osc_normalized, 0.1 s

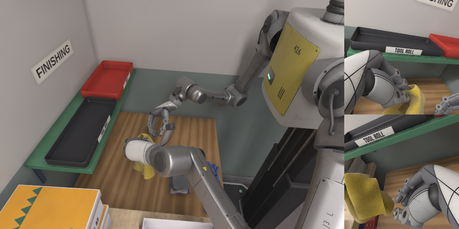R 519 10 272, -2 80 -60, 94 -18 -27, 10, tips 17 39 133, 24 65 134, 6 67 135, -11 67 132. L 562 119 336, 4 -74 -67, -100 -6 0, 0, tips 17 -40 136, 24 -55 136, 7 -56 137, -11 -51 132. Base. Camera 437 574 885, 3 -75 -66, -100 -8 4

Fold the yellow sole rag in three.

[0.006, 0.012, -0.012, 0.018, 0.049, 0.015, 0.72, 0.002, -0.021, 0.008, 0.004, 0.014, 0.004, 0.000, 0.000, 0.000, 0.000, 0.000, 0.000, 0.000, 0.000, 0.000, 0.000, 0.000, 0.000, 1.00, 0.000, 0.000, 0.000, 0.000, 0.000, 0.000, 0.000, 0.000, 0.000, 0.000, 0.000, 0.000, 0.000, 0.000, 0.000]
